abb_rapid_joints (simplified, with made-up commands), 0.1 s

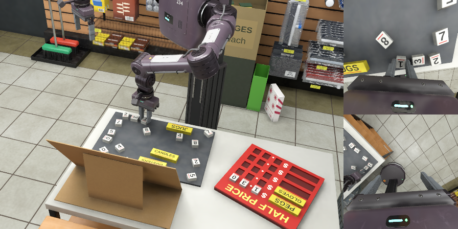R joints -38 143 53 107 -77 37 150, 463 -203 331, 0 0 -100, 0 -100 0, 110. L joints 84 35 -112 111 -69 -13 5, 382 125 30, 0 1 -100, 35 -94 -1, 25. Torso joints 772. Base. Camera 1156 1171 1084, -52 -59 -62, -77 63 5
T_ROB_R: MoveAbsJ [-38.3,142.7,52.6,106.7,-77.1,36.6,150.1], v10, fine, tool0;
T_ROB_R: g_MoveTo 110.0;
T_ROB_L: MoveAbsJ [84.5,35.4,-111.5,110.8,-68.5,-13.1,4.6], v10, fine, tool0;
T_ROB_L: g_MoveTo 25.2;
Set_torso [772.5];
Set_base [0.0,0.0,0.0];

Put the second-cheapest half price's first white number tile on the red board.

T_ROB_L: MoveAbsJ [84.6,35.5,-111.4,111.0,-68.6,-13.0,4.7], v10, fine, tool0;
T_ROB_L: g_MoveTo 17.9;
